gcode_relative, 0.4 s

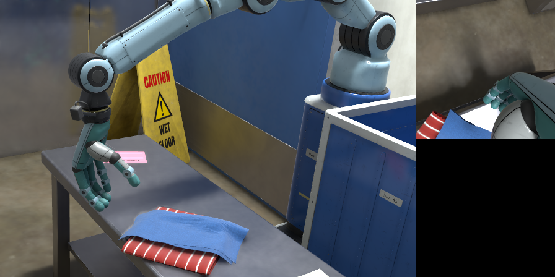R 195 812 85, -57 -41 -71, 57 42 -70, 88, tips 18 3 148, 25 109 149, 5 109 149, -15 110 145, -33 108 129. Camera -748 1299 652, 74 -56 -37, -58 -81 9

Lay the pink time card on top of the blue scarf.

G91 G1 X27.1 Y-16.2 Z1.0 A0.6 B-3.5 C-5.5 S88.2
